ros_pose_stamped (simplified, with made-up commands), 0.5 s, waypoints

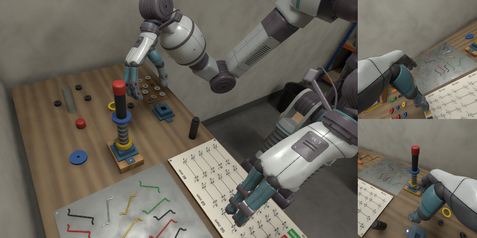R 574 -316 186, -14 41 -90, 99 14 -9, 83, tips 22 6 153, 30 109 155, 6 109 154. L 584 143 256, 0 0 -100, -100 0 0, 119, tips 21 13 152, 30 -130 154, 6 -130 154. Base. Camera 875 216 644, -46 -56 -69, -83 55 11
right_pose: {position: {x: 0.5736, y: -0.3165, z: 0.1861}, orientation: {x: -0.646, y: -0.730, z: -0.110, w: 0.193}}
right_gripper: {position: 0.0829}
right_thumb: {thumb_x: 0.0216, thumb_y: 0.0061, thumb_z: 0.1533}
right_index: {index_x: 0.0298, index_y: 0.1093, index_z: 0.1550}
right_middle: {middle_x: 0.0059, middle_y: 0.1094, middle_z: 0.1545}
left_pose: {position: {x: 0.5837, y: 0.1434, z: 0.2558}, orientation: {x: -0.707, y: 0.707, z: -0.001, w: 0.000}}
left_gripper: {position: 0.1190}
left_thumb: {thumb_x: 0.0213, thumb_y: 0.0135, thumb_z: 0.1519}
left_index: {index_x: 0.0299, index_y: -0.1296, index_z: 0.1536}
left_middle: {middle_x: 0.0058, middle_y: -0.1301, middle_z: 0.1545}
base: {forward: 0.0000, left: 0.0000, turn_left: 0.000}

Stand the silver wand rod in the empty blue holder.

right_pose: {position: {x: 0.6069, y: -0.3520, z: 0.1689}, orientation: {x: -0.573, y: -0.715, z: -0.201, w: 0.346}}
right_gripper: {position: 0.0447}
right_thumb: {thumb_x: 0.0216, thumb_y: 0.0255, thumb_z: 0.1533}
right_index: {index_x: 0.0298, index_y: 0.0884, index_z: 0.1550}
right_middle: {middle_x: 0.0059, middle_y: 0.0886, middle_z: 0.1545}
left_pose: {position: {x: 0.5840, y: 0.1433, z: 0.2557}, orientation: {x: -0.707, y: 0.707, z: 0.000, w: 0.000}}
base: {forward: 0.0000, left: -0.0001, turn_left: 0.000}
